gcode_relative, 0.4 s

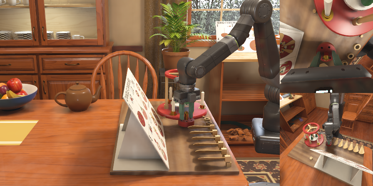R 488 230 828, 0 0 -100, -75 -67 0, 38. Base. Camera 375 1691 1382, 21 -93 -29, -98 -21 -1

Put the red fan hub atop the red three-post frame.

G91 G1 X-0.6 Y0.6 Z0.1 A0.0 B0.0 C0.0 S0.0
